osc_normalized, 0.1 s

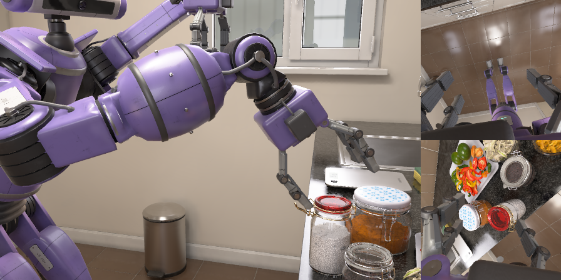R 777 -247 166, 56 21 -80, -75 -28 -60, 104. L 489 -5 353, 0 0 -100, 0 -100 0, 128. Camera 751 -922 385, -26 94 -22, 96 26 0

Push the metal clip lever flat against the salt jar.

[-0.037, 0.019, 0.020, 0.000, 0.000, 0.000, -0.62, 0.000, 0.000, 0.000, 0.000, 0.000, 0.000, -1.00]
